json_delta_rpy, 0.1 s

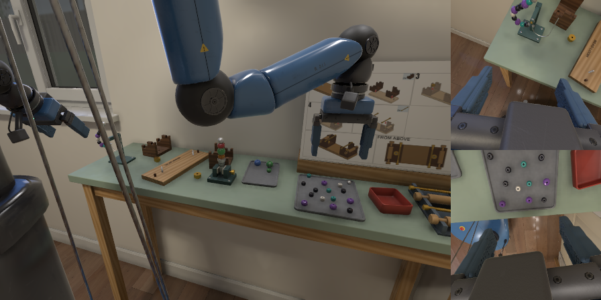R 168 -558 983, 0 0 -100, -34 -94 0, 94. L 372 127 1008, 67 -15 -73, -22 -98 0, 94. Base. Camera -312 -246 1197, 92 -10 -37, -11 -99 -2

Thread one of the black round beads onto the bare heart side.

{"right": {"position": {"x": 7.6, "y": -0.5, "z": -10.7}, "rotation": {"roll": 0.0, "pitch": 0.0, "yaw": 0.5}, "grip": 0.57}}
